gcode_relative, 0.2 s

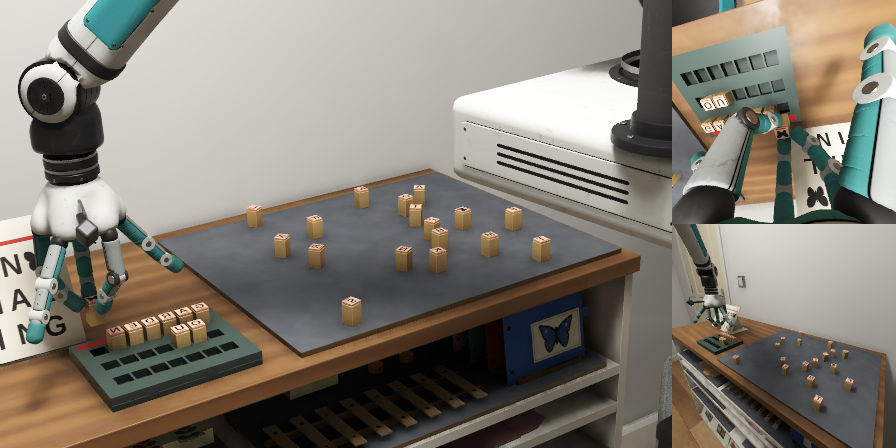R 525 450 938, 0 0 -100, 95 32 0, 17, tips 0 -17 147, 110 -35 132, 10 13 147, -9 13 147, -107 -35 135. Base. Camera -535 853 1444, 76 -54 -36, -59 -80 -4

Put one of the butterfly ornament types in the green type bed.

G91 G1 X-0.5 Y2.2 Z-8.5 A0.0 B0.0 C0.0 S14.0
